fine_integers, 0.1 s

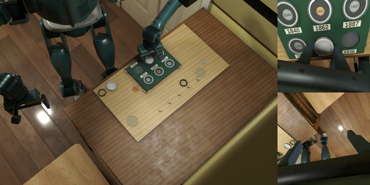R 509 -219 1095, 0 0 -100, 0 -100 0, 110. L 292 317 859, 0 1 -100, 9 -100 -1, 45. Base. Camera 981 52 2141, -38 12 -92, 27 96 1
50939,-21909,109456,-31412,8,-11,11000,29159,31728,85874,-31319,-1404,-55,4489,0,0,0

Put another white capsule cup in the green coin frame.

50962,-21887,109461,-31412,12,-11,11000,29222,31812,84768,-31201,-1404,-1518,3794,11,3,-1
